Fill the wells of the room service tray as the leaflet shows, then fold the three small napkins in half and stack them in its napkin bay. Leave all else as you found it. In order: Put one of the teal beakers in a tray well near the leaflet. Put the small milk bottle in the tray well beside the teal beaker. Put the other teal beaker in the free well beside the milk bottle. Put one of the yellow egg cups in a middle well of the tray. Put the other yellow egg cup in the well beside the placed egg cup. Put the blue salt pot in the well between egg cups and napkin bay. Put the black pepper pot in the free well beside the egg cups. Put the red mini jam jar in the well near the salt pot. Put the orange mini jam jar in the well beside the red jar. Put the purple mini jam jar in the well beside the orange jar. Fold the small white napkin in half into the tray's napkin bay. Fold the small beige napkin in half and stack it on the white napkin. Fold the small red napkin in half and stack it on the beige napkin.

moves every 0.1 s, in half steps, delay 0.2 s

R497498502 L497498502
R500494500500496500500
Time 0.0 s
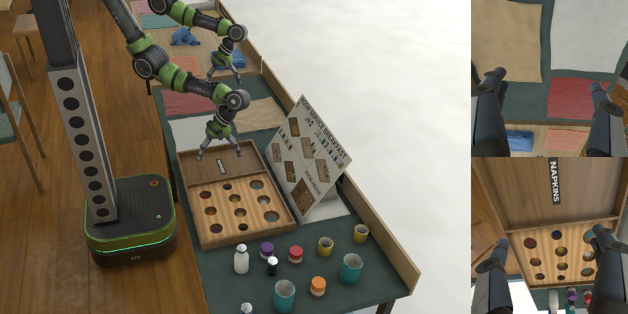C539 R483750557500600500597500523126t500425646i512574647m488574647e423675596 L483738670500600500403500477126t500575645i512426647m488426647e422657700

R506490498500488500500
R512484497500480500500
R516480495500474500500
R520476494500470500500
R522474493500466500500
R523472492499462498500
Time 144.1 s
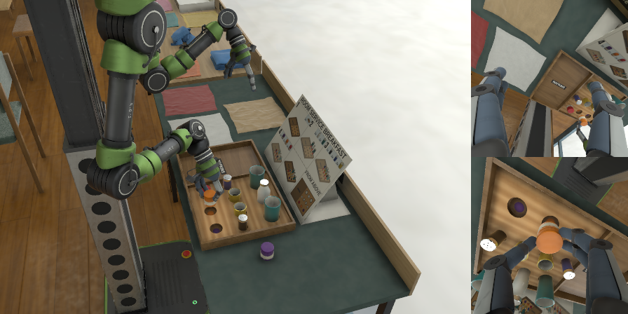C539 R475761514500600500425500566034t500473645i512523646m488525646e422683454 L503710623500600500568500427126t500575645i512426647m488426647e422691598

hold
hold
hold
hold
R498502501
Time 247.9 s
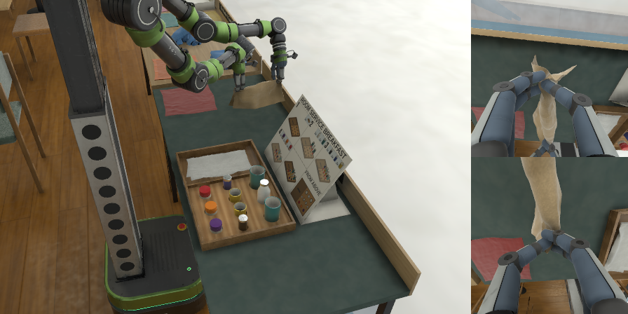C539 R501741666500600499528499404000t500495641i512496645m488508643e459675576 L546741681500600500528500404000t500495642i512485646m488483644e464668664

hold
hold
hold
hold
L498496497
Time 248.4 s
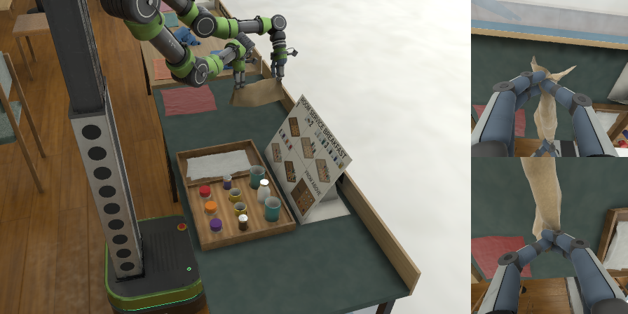C539 R501740666500600499528499404000t500495641i512496645m488508643e459674577 L546740681500600500528500404000t500495642i512485646m488483644e464666664

hold
hold
R496498493 L496498493
R489498488 L489496488
R480498477 L478496474
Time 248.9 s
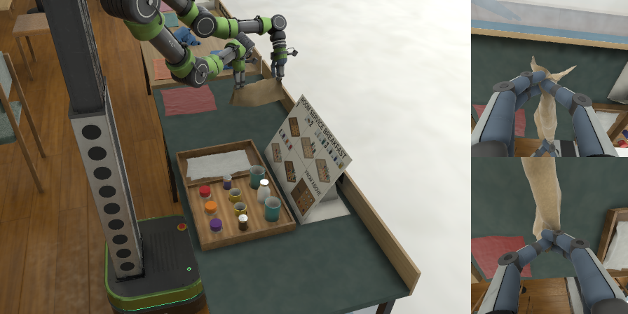C539 R500740666500600499528499404000t500495641i512496645m488508643e459674576 L546740681500600500528500404000t500495642i512485646m488483644e464666664

R470496465 L467496462
R457496454 L458496448
R449496445 L450496440
R447498442 L447496435
R445498438 L444498434
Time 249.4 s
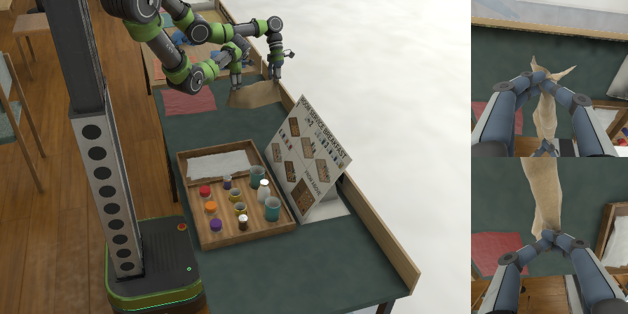C539 R494739658500600499528499404000t500495641i512496645m488508643e454680569 L539739673500600500528500404000t500495642i512485646m488483644e456674658

R446498440 L444498434
R446498440 L446498433
R444496441 L446496433
R443496440 L446496433
R443496440 L444496434
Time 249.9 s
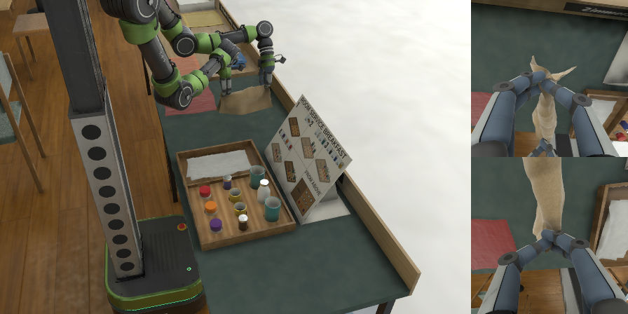C539 R484739648500600499528499404000t500495641i512496645m488508643e445686556 L530739661500600501528500404000t500495642i512485646m488483644e443682650

R445498438 L444496434
R446498440 L444498434
R444498441 L444498434501500502500
R444498441 L446498433
R445498438 L447498435
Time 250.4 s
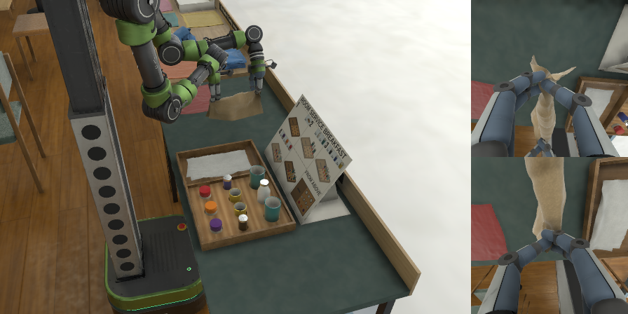C539 R473739636500600499528499404000t500495641i512496645m488508643e437690543 L519739648500600501528501404000t500495642i512485646m488483644e430688644

R445498436 L448498433500500500500
R448498433 L449498431
R452498431 L454498427
R457498428 L460498426
R465498425 L468498423
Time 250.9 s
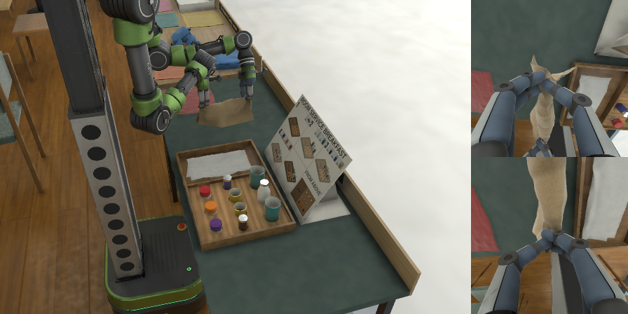C539 R462739623500600499528499404000t500495641i512496645m488508643e429691529 L509739635500600501528501404000t500495642i512485646m488483644e419690640

R470498422 L471498421
R478498421 L479498418
R485498419 L483498417
R491498417 L492498416
R495500417497500499500 L498498417
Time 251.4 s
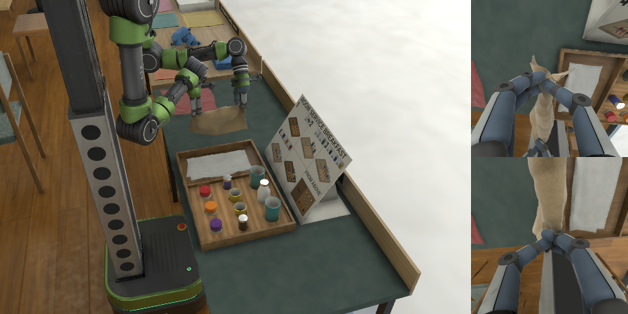C539 R457738606500600499528500404000t500495641i512496645m488508643e422689515 L503739617499600501528502404000t500495642i512485646m488483644e413691638

R502500417 L502498417
R505500417 L507498416
R508500418 L509498417
R509500417 L509498417
R511500418 L509498417
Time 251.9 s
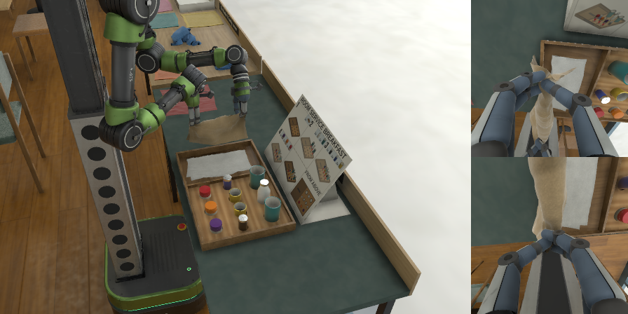C539 R457738591500600499528499404000t500495641i512496645m488508643e412686505 L504739602499600502528502404000t500495642i512485646m488483644e416690636

R511498418 L509498417
R511500418 L509498417
R509498417 L511498418
R509500417 L511500418
R509498420 L512498420
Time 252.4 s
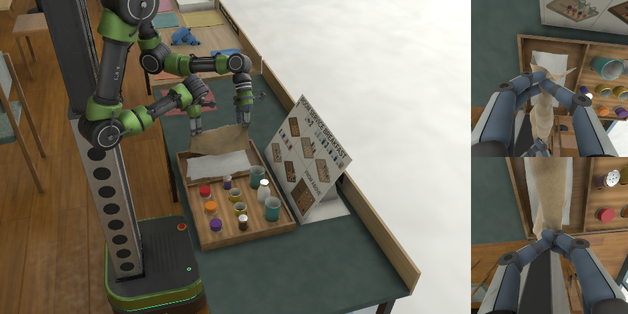C539 R460738574500600499528499404000t500495641i512496645m488508643e397681505 L507738585499600501528502404000t500495642i512485646m488483644e422689632

R507500428 L507498428
R506500441 L508498440
R504500456 L504498456
R504498471 L502500470
R502498484 L501498483
